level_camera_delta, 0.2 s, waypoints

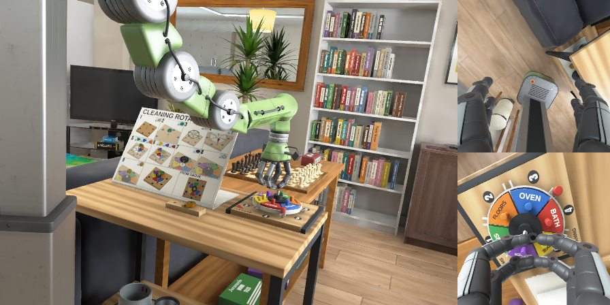R 168 342 1155, -1 100 -1, -72 -1 -69, 9, tips 18 -13 131, 18 12 131, -18 6 129, -18 -6 129. L -627 231 1030, -1 100 0, 89 0 45, 126, tips 18 74 147, 18 -74 147, -18 -74 147, -18 74 147. Base. Camera 422, 2 20 98, 100 -9 0

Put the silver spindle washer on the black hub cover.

R510501509501500499491t500506497i500491494m500494496r500507496 L500500500 B500500500
